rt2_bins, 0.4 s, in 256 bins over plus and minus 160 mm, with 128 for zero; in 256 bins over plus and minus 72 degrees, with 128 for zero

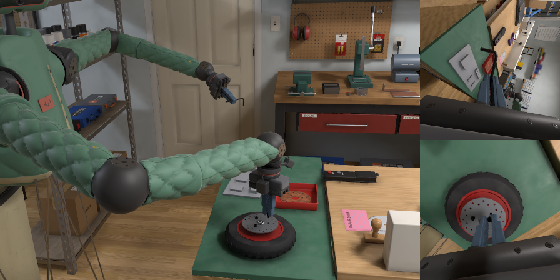R 847 -151 107, 0 0 -100, 83 -55 0, 9. L 717 531 252, 63 -61 -48, 29 -40 87, 4. Base. Camera 798 -1341 809, -9 93 -37, 100 8 -4

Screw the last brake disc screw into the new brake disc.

0 128 125 123 128 127 140 255 128 128 128 128 128 128 255 128 128 128
